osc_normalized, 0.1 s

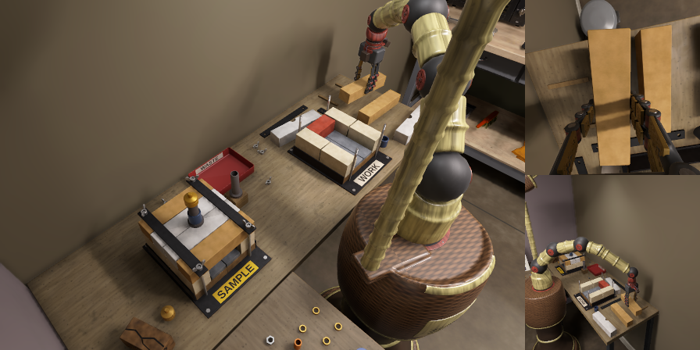R 726 -303 96, 1 1 -100, -97 -25 -1, 56. Base. Camera -327 612 981, 62 -26 -74, -39 -92 0

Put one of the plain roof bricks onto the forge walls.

[-0.028, 0.046, 0.127, 0.000, 0.000, 0.000, 0.33, 0.000, 0.000, 0.000]
